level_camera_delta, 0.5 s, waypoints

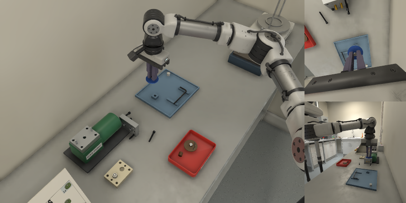R 18 724 763, 1 100 -1, -78 1 63, 10. Base. Camera 866, 2 75 66, 100 -3 0

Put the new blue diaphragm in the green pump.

R366481351500500499490 B500500500
